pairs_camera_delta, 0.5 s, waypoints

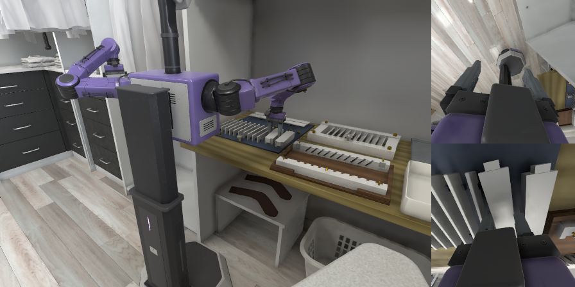R 327 -57 1320, 3 92 40, 84 20 -51, 44. L -547 -314 1335, 2 92 40, 96 -13 24, 94. Base. Camera 528, -2 -92 -40

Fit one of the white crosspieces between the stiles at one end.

R: position x=+1 y=-38 z=-32 grip=-10 | L: position x=+0 y=+0 z=+0 | base forward=+0 left=+0 turn_left=+0.0
